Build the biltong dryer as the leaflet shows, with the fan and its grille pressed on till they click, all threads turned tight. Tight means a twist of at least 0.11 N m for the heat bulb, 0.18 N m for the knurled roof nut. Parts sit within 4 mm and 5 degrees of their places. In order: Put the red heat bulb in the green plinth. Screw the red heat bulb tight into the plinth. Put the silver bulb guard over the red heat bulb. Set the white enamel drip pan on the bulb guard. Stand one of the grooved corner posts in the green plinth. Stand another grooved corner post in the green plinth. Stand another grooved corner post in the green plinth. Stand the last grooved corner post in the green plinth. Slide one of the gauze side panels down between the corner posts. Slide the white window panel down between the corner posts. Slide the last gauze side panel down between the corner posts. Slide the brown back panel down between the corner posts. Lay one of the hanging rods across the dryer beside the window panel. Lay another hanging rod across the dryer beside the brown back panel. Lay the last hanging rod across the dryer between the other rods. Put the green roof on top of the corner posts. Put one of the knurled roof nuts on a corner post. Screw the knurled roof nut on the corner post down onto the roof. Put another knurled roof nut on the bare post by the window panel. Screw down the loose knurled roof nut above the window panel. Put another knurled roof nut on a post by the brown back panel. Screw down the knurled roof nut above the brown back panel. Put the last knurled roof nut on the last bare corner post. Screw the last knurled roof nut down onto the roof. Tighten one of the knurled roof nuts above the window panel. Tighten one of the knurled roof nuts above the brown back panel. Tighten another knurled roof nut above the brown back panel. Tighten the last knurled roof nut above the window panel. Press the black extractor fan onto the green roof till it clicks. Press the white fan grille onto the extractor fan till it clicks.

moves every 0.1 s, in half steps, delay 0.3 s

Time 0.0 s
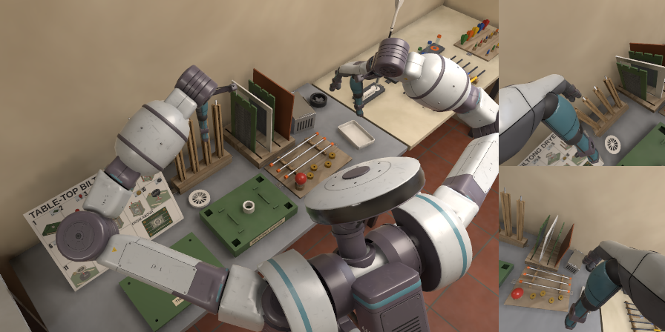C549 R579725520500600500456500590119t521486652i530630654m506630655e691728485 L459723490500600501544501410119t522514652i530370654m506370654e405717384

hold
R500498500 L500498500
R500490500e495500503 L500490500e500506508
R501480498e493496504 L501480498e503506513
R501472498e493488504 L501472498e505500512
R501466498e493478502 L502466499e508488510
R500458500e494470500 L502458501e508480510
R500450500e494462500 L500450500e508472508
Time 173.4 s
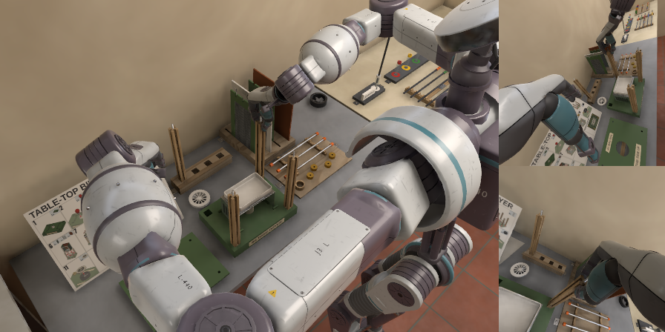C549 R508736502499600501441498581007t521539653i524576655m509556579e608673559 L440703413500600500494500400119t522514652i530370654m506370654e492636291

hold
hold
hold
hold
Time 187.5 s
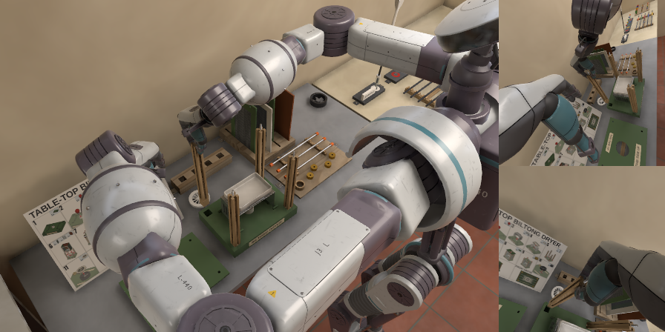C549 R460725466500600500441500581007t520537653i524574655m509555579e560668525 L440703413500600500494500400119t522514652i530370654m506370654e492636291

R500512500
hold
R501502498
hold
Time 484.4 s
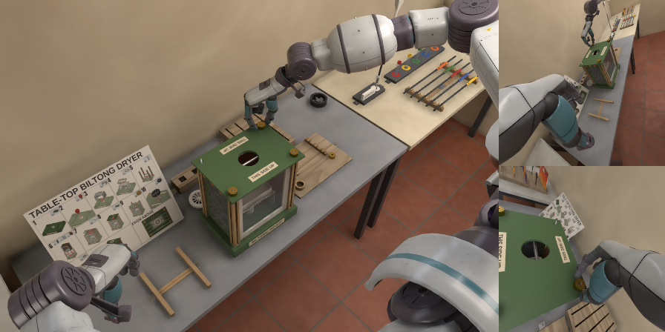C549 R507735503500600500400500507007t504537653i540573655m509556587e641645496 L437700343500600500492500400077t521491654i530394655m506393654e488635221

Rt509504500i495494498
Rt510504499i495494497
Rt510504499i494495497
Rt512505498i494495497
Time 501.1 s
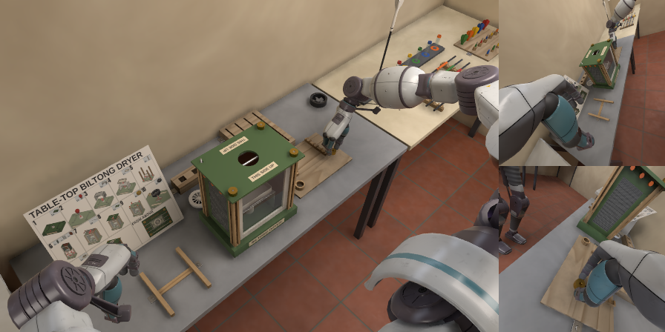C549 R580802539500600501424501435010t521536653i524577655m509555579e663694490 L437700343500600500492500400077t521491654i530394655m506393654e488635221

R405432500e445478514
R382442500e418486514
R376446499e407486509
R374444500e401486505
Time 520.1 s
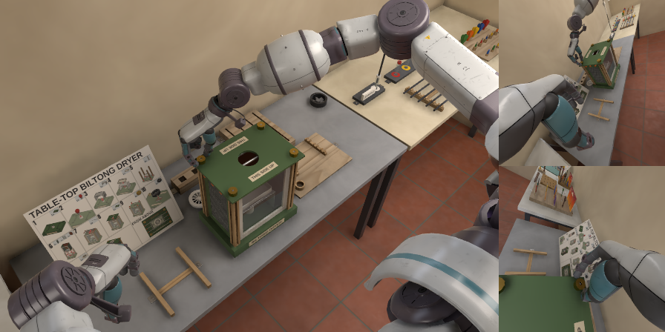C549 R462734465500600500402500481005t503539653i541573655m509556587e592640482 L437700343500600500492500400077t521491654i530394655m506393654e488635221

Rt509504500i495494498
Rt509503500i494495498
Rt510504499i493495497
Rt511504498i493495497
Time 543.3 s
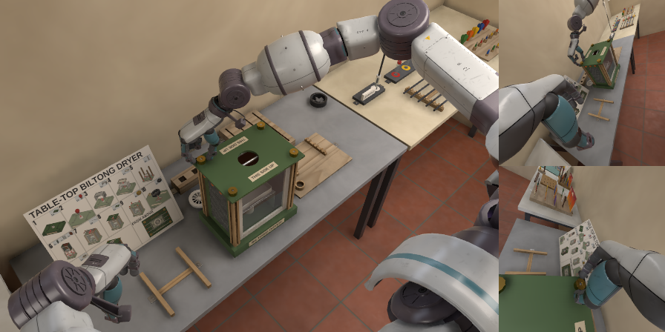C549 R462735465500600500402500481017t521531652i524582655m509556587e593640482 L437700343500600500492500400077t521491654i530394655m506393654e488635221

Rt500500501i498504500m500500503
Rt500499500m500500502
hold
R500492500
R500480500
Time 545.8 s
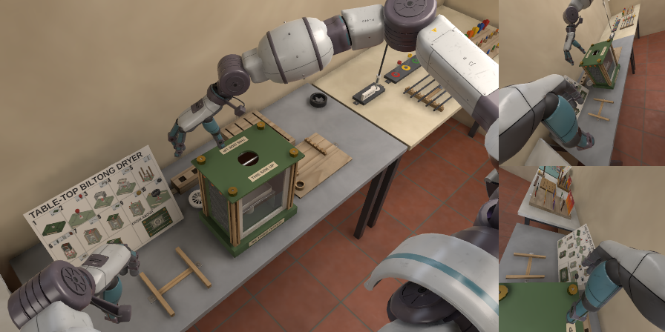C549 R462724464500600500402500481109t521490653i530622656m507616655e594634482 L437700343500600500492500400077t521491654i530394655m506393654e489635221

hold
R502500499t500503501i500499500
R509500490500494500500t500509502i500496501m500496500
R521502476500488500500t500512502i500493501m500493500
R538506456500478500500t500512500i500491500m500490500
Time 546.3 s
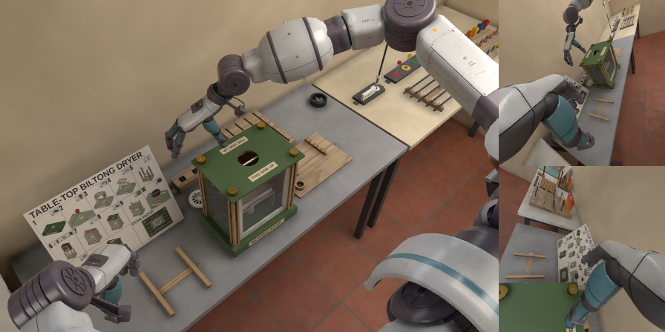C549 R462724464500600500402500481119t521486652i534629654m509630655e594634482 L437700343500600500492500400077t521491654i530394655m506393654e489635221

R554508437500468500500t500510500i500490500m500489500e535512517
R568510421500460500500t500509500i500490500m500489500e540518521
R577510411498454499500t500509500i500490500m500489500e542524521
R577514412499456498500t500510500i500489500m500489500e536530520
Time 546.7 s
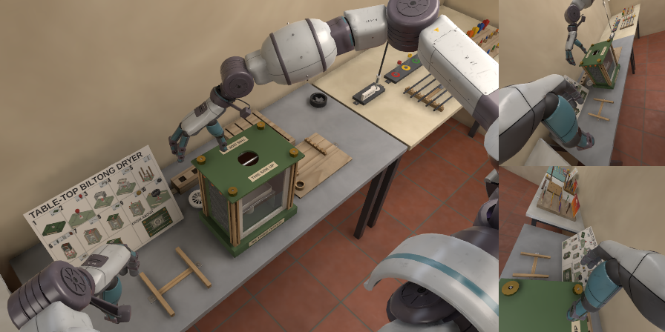C549 R466724460500600500404500473104t521499654i533621655m509623655e597635483 L437700343500600500492500400077t521491654i530394655m506393654e489635221

R563508424498462499500t500510500i500490500m500489500e527526515
R545506446498472499500t500509500i500490500m500489500e518520509
R530506462497480497500t500508500i500489500m500489500e509516504
R515502483499490498500t500508500i500489500m500489500e503508503
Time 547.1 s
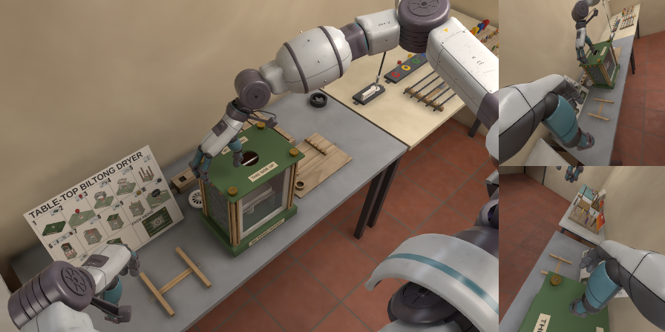C549 R480726443499600501415500447078t521510654i533608655m509609655e605639487 L437700343500600500492500400077t521491654i530394655m506393654e488635221

Rt500508500i500489500m500489500
Rt500509500i500494500m500495500
R500498500t500503500i500495500m500495500
Rt500504500
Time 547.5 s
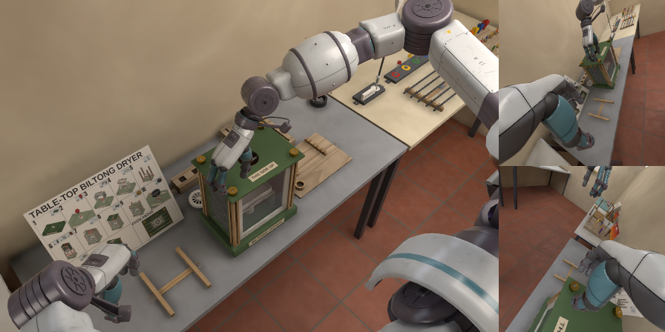C549 R487727435500600501424500435054t521520654i533594655m509595655e608641489 L437700343500600500492500400077t521491654i530394655m506393654e489635221

Rt500502499i500497499
Rt500506499i500496499m500497499
Rt500501500i501500500m500499500
Ri500501500
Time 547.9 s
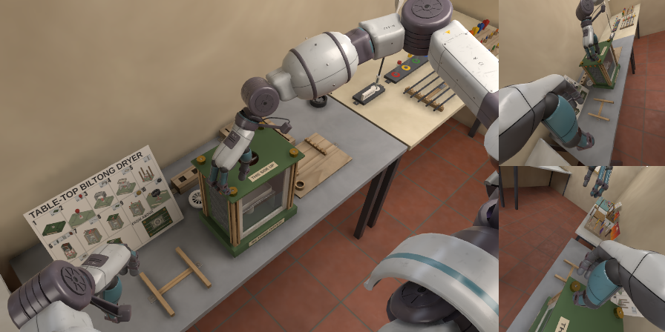C549 R487727435500600500424500435040t521527654i533587655m509588655e608642489 L437700343500600500492500400077t521491654i530394655m506393654e488635221

R498506499
R498514499i500501500
R498524499
R498528499498500499500
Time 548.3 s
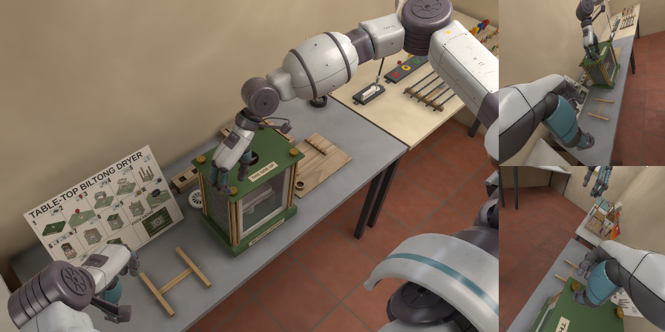C549 R487727435500600500424500435035t521530653i534585654m509586654e608642489 L437700343500600500492500400077t521491654i530394655m506393654e489635221

R498528499
R500524500
R500516500
hold
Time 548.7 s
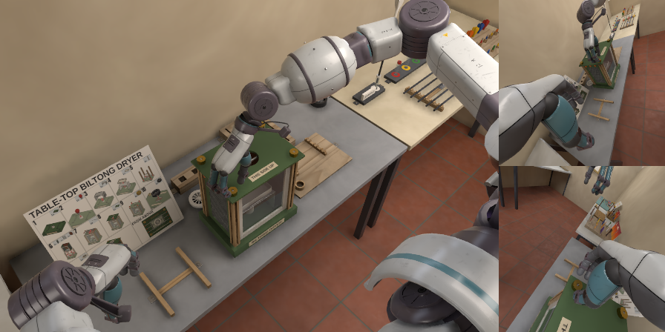C549 R487731435500600500424500435036t521530653i534586654m509586655e607645489 L437700343500600500492500400077t521491654i530394655m506393654e489635221

R500504500
Re499492498
hold
R500500500
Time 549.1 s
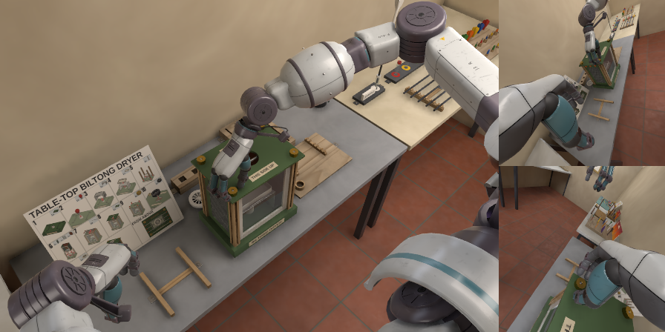C549 R487735435500600499424500435036t521530653i534586654m509586655e606647489 L437700343500600500492500400077t521491654i530394655m506393654e489635221

Rt500503500i500499500m500498500
Rt500506500i500496500m500495500
hold
Rt500505500i500496500m500495500
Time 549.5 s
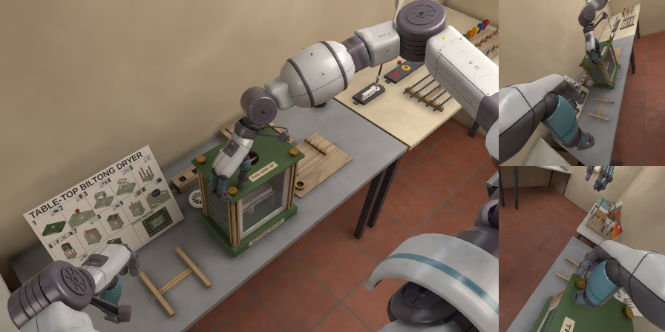C549 R487735435500600500424500435036t521530653i534586654m509586655e606646489 L437700343500600500492500400077t521491654i530394655m506393654e488635221

Rt500505500i500496500m500495500
Rt500505500i500496500m500495500
Rt500505500i500496500m500495500
Rt500501499i500496500m500495499
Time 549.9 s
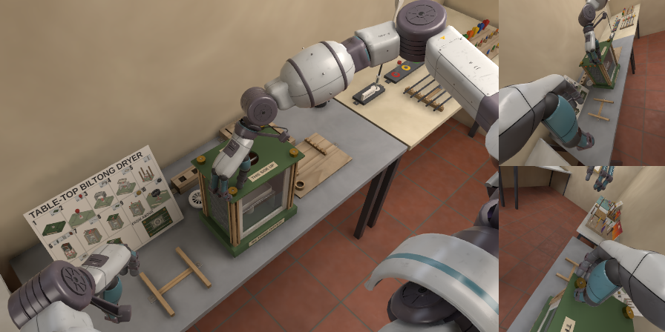C549 R487735435500600500424500435026t521535654i534582654m509581655e606646489 L437700343500600500492500400077t521491654i530394655m506393654e488635221

Ri500498500m500500499
Rt501513497i499496499m500495498
Rt502524493i498492497m500491496
Rt503532489i498488495m499487494
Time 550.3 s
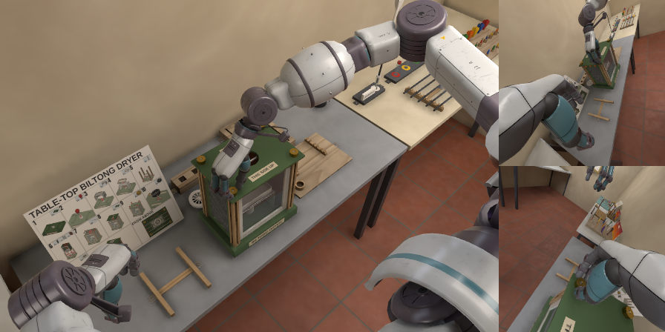C549 R487735435500600500424500435019t521537654i534577655m509576655e606646489 L437700343500600500492500400077t521491654i530394655m506393654e488635221

Rt503530489i498487495m499487494
Rm499486494
R498502499
R498504499
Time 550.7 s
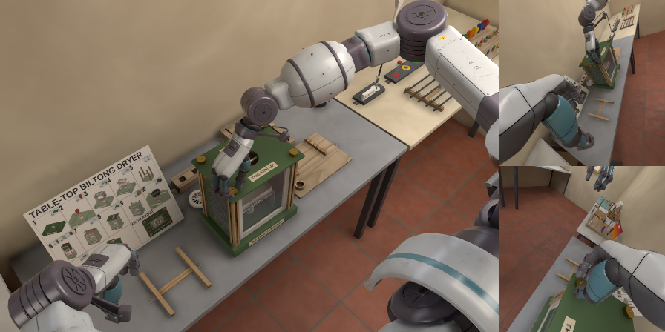C549 R487735435500600500424500435015t521541653i534577654m508575654e606646489 L437700343500600500492500400077t521491654i530394655m506393654e488635221

R498504499500502500500
R498506499500512500500
R499506498500522500500
R501504498500528500500
R498504499500530500500
R498504499500532500500e488432484
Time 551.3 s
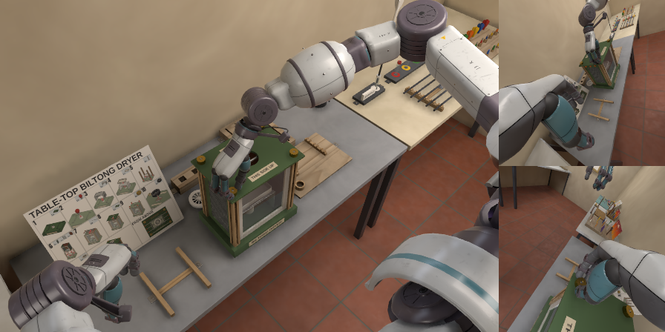C549 R487735435500600500422500437015t520541653i534577654m508575654e606645489 L437700343500600500492500400077t521491654i530394655m506393654e488635221

R498504499501532502500t507528490
R498504499501532502500e486446482
R498504501500530500500t510529490e494476490
R498506501500532500500
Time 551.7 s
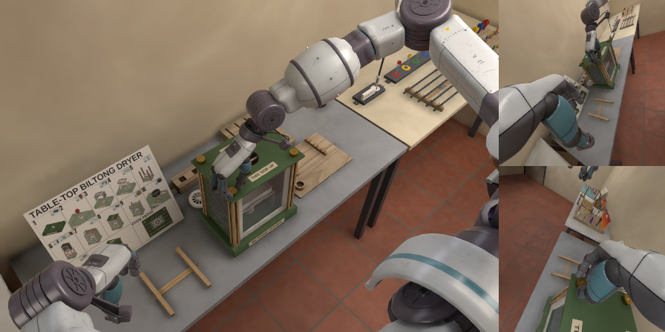C549 R487735435501600499411500453015t518541653i534576654m508576654e605635487 L437700343500600500492500400077t521491654i530394655m506393654e488635221

R498506499500532500500
R499504498502532501500
R498504499500530500500
R498504499500524500500t514528490i497488496
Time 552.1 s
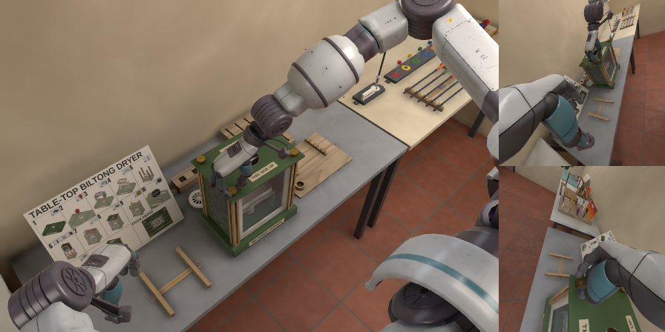C549 R487735435500600500404500473013t516541653i534576654m508574654e603627484 L437700343500600500492500400077t521491654i530394655m506393654e488635221

R498504499500516500500
R498504499502512501500
R498504499500512500500t516528490
R498504499500512500500
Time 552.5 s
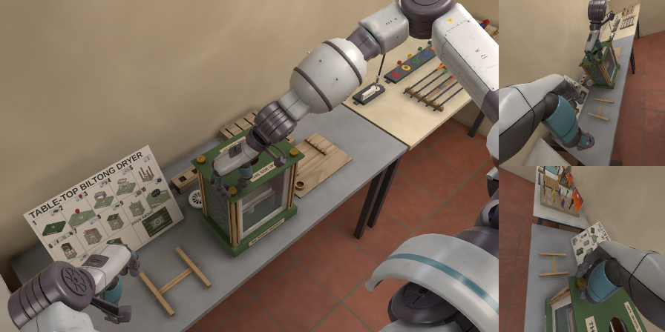C549 R487735434500600499400500491013t514542652i534575653m508574654e603627484 L437700343500600500492500400077t521491654i530394655m506393654e488635221

R498504499500512500500t517528490
R498504499499512502500
R498504499499512502500t518529489i497488496
R498504501500514500500
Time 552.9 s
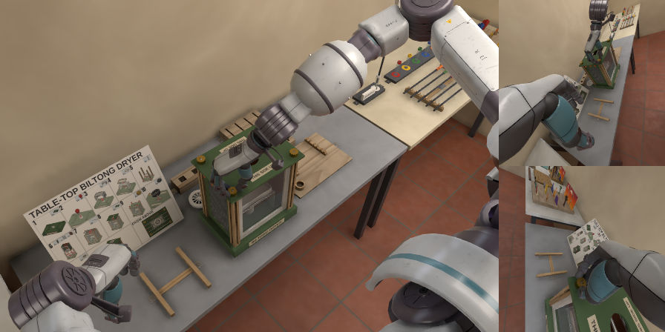C549 R487735434500600500400500498013t514542652i534575653m508574654e604629485 L437700343500600500492500400077t521491654i530394655m506393654e488635221

R496504499500514500500t519529489
R496504499500512500500
R498504499500512500500
R498500499500500500500t520529489i496487495
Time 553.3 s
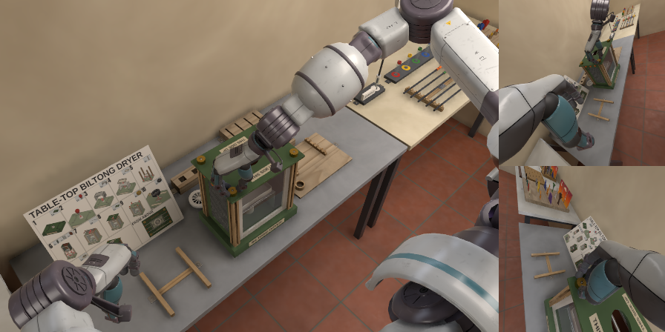C549 R487735434500600499400500505013t515542652i534575654m508574654e604631485 L437700343500600500492500400077t521491654i530394655m506393654e488635221

hold
hold
R498502499
hold
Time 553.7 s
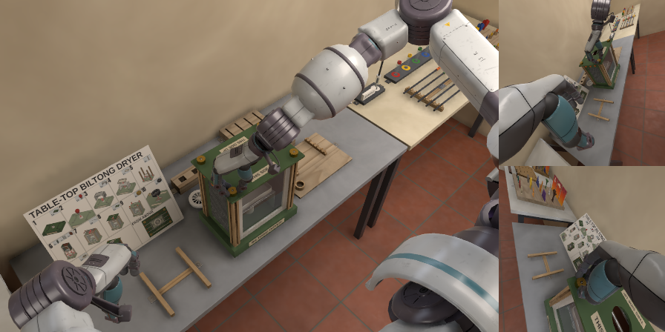C549 R487735434500600499400500510013t516542652i534575654m508574654e604632486 L437700343500600500492500400077t521491654i530394655m506393654e488635221

R498500499500500500500
hold
Rt518530488
hold
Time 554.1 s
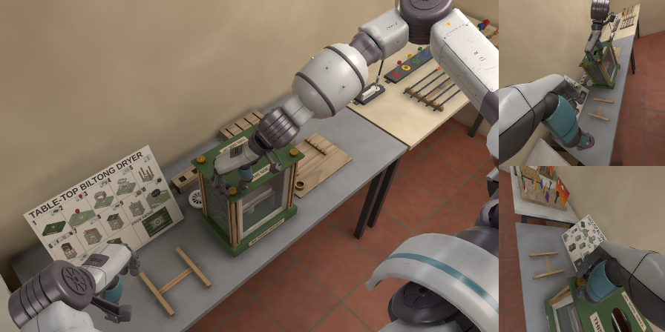C549 R487735434500600499400500507014t518541653i534576654m508574654e604632486 L437700343500600500492500400077t521491654i530394655m506393654e488635221

hold
Rt509515496i498492498m500493497
Rt499500500i500499500m500499500
Rt499499500i500501500m500501500
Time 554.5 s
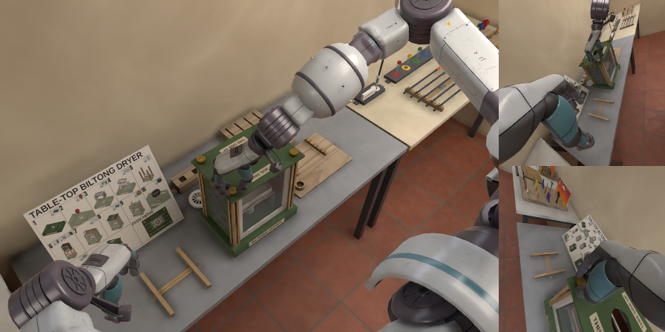C549 R487735434500600499400500506014t520541653i534576654m508574654e604631485 L437700343500600500492500400077t521491654i530394655m506393654e488635221

hold
Rt501500500i500501500m500501500
Ri500501500m500502500
Rt502496500i500505500m500506500
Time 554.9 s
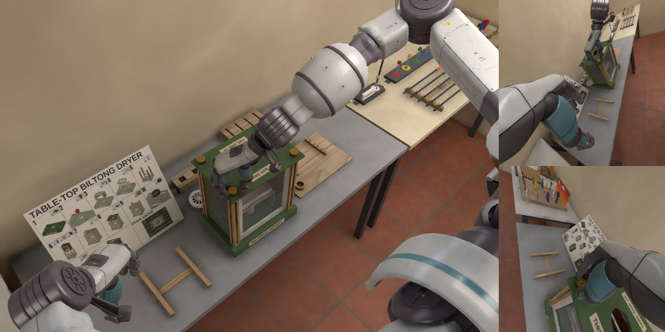C549 R487735434500600499400500507018t518538653i534578654m508575654e604631485 L437700343500600500492500400077t521491654i530394655m506393654e488635221

Rt503491499i500510500m500510500
Rt504489499m501509500
Rt502493500i500505500m501505500
Rt501499500i499500500
Ri500498500
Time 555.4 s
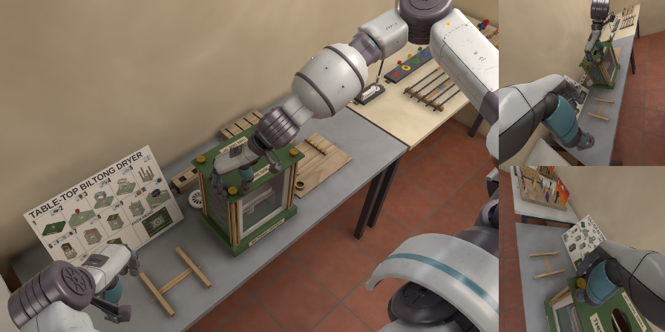C549 R487735434500600499400500507031t520532653i534585654m508583654e604632485 L437700343500600500492500400077t521491654i530394655m506393654e488635221

R502498501t500502500
R500492500500502500500
R498490499
hold
R500500500
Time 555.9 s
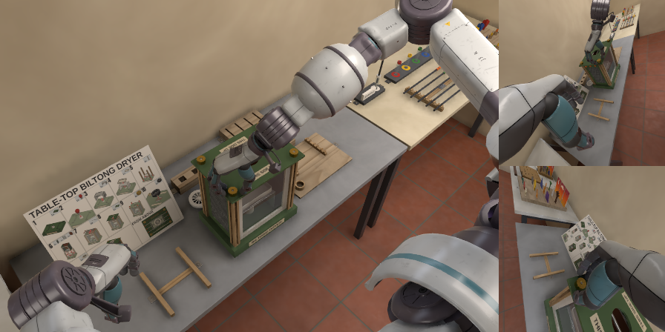C549 R487735434500600499400500507037t522529653i534586654m509586654e604632486 L437700343500600500492500400077t521491654i530394655m506393654e488635221

hold
hold
hold
R500498500
R500486500
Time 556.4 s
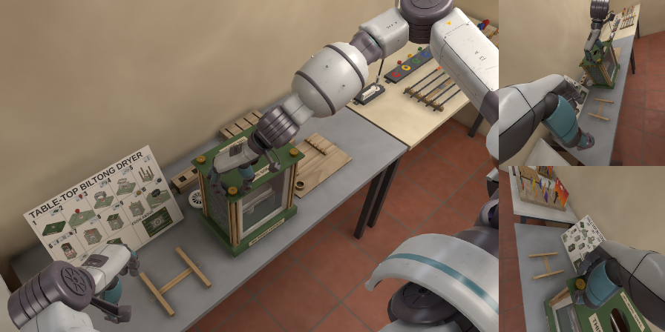C549 R487734434500600499400500508036t522530653i534586654m509586654e604631485 L437700343500600500492500400077t521491654i530394655m506393654e488635221

R500470500
R499452502
R498446501e508458492
R491460510
R480480522
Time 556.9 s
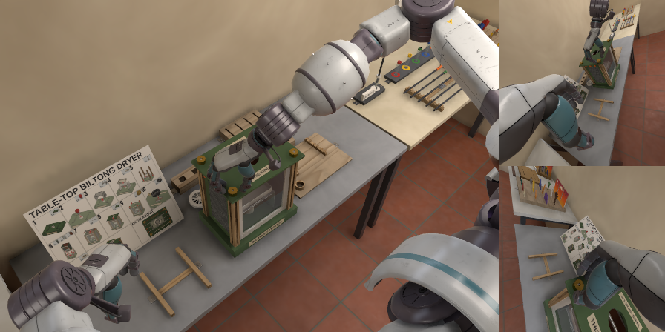C549 R487731434500600500400500508036t522530653i534586654m509586654e605629485 L437700343500600500492500400077t521491654i530394655m506393654e488635221

R466502543
R448508563e479508494
R433514582e469516492
R425516590e463526490
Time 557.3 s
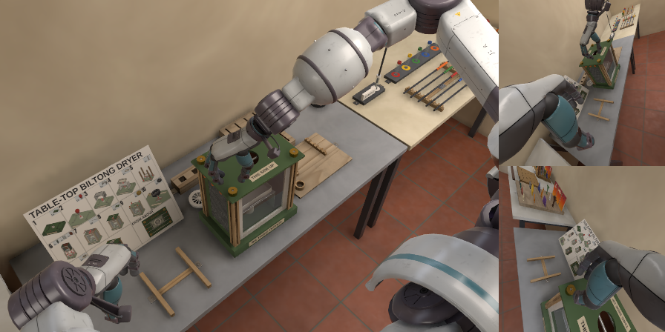C549 R485723436500600500400500508036t522530653i534586654m509586654e606624484 L437700342500600500492500400077t521491654i530394655m506393654e488635221

R430516587e465534493
R439512575e467534493
R456510557
R470506538
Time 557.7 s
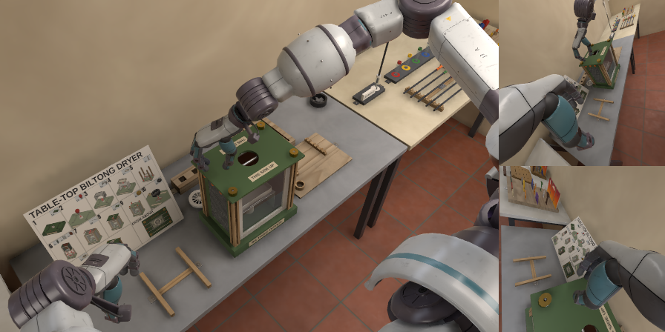C549 R473725451500600499400500508036t522530653i534586654m509586654e600627483 L437700343500600500492500400077t521491654i530394655m506393654e488635221

R485502517
hold
hold
R502500501
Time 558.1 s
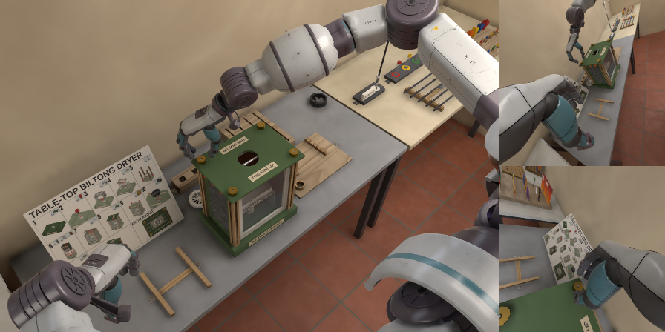C549 R463727463500600499400500508036t522530653i534586654m509586654e595633482 L437700343500600500492500400077t521491654i530394655m506393654e488635221

hold
hold
hold
hold
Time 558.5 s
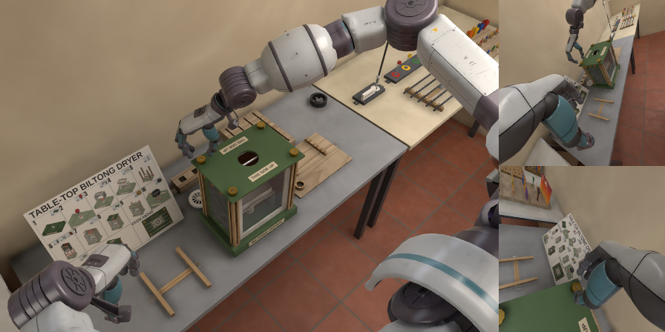C549 R462727464500600500400500508036t522530653i534586654m509586654e595634482 L437700343500600500492500400077t521491654i530394655m506393654e488635221

hold
R500510500
R499520502501498498500
R501530502
R499528502
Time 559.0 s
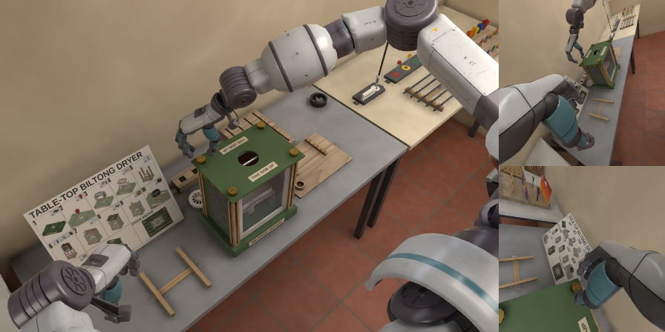C549 R463727464500600500400500508036t522530653i534586654m509586654e595634482 L437700343500600500492500400077t521491654i530394655m506393654e488635221

R500526500e494508498
R500522500
hold
hold
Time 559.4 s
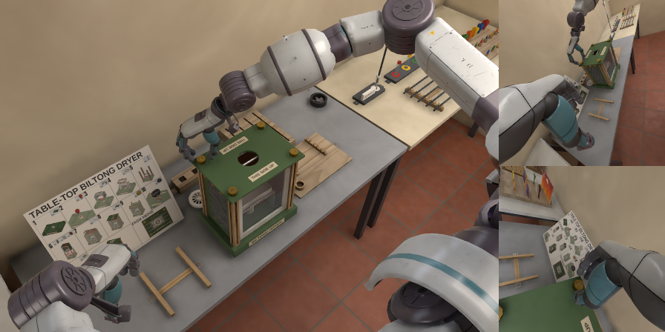C549 R463732464501600500400501508036t522530653i534586654m509586654e594637482 L437700343500600500492500400077t521491654i530394655m506393654e488635221

R500500500
hold
hold
Rt500502500i500498500m500497500
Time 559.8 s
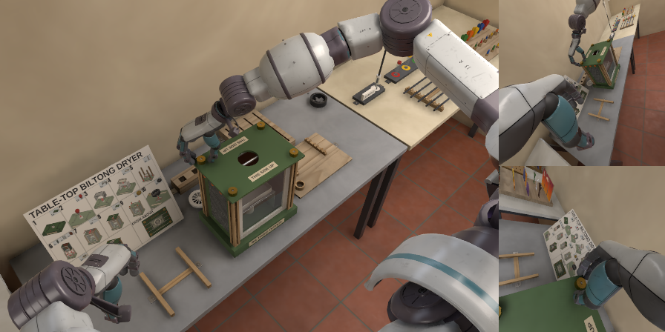C549 R463735464501600500400501508036t522530653i534586654m509586654e593638482 L437700343500600500492500400077t521491654i530394655m506393654e488635221

Rt500504500i500496500m500496500
Rm500496500
Rt500503500i500501500m500496500
Rt500503500m500496500
Rm500496500
Rt499503500m500496500
Rt499503500m500496500
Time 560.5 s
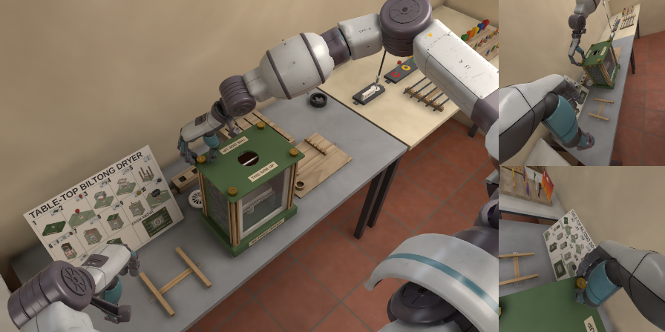C549 R463735464500600500400501508029t522533653i534584654m509582654e593638482 L437700343500600500492500400077t521491654i530394655m506393654e488635221

Rt500503500m500496500
Rt500503500m500501500
Rt500503499i499499500m500498499
Rt501514496i499493499m500493497
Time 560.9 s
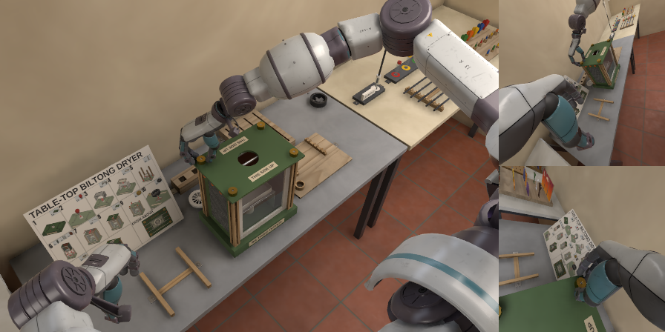C549 R463735464501600500400501508024t521537653i534585654m509576654e593638482 L437700343500600500492500400077t521491654i530394655m506393654e488635221

Rt502524492i498488497m499488495
Rt502519494i499490497m499490496
R500502500
Rt502519494i499496499m500489496
R498504499t502522493i499494499m500488495
Rt502525491i499493498m500486494
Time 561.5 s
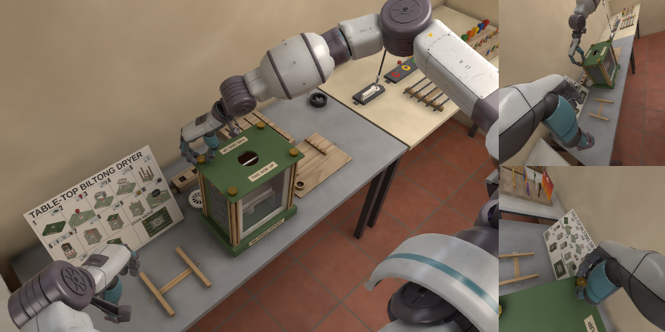C549 R463735464500600500400500508016t522540652i533578653m508575654e593638482 L437700343500600500492500400077t521491654i530394655m506393654e488635221

R498506499500506500500
R498506499500518500500t502526491i499492498m499485494
R498506499500526500500
R498506499500530500500
R498506499500530500500e485484488
R498506499500532500500
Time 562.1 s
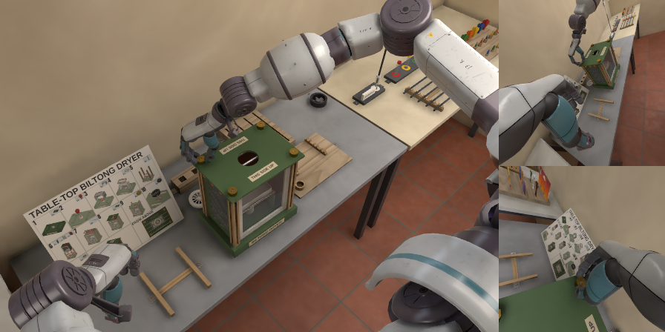C549 R463735465500600500401500513016t522540652i533578653m510575654e593637481 L437700343500600500492500400077t521491654i530394655m506393654e488635221

R498506499502532499500
R498506499501532498500
R498506499500530500500
R498506499500530500500t507527490i499495498m499484493
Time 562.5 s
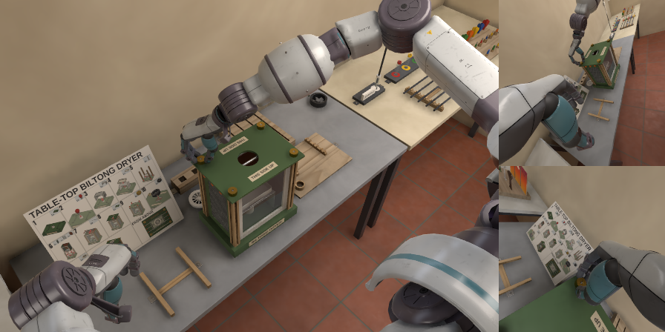C549 R463735464500600500405500532016t519540652i533577653m509575654e590633479 L437700343500600500492500400077t521491654i530394655m506393654e488635221

R500506500500530500500e488522497
R498506499501532498500e490530499
R498506499501532498500
R498506499501532498500t509526491
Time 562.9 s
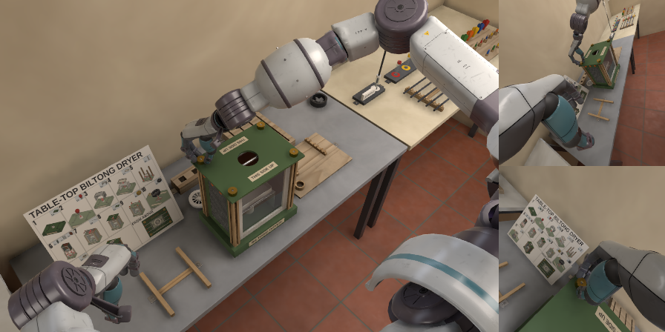C549 R463735464500600500414500551015t518540652i533576653m509575654e588633478 L437700343500600500492500400077t521491654i530394655m506393654e488635221

R498504499500528500500
R498504499500520500500
R498506499500514500500t511527491
R498504499500512500500
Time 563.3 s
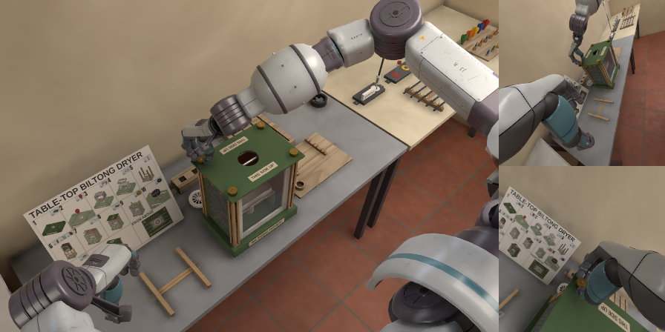C549 R463735464500600500426500568015t517540652i533576653m510576654e585637477 L437700343500600500492500400077t521491654i530394655m506393654e488635221

R498504499499512498500
R498506499499512498500t512527490m498483492
R496506499500512500500
R496504499500512500500
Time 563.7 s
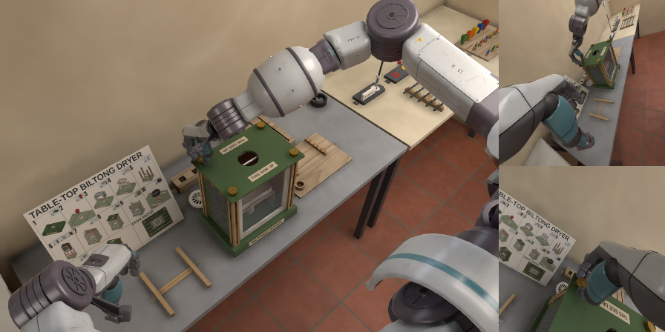C549 R463735464500600500434500575015t517541652i533576653m510576654e583637476 L437700343500600500492500400077t521491654i530394655m506393654e488635221

R496504499500510500500e486496490
R494504498500512500500t512526491i498492498
R494504498500512500500
R494504498500512500500t513526491m499487494
